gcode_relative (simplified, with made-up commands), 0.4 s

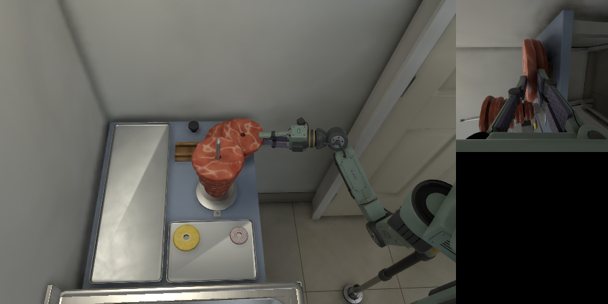R 739 -62 71, 81 54 -21, -17 -11 -98, 18. Base. Camera 388 591 1089, 33 -43 -84, -75 -66 4

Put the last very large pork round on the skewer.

G91 G1 X0.0 Y0.0 Z0.0 A0.0 B0.0 C0.0 S14.8
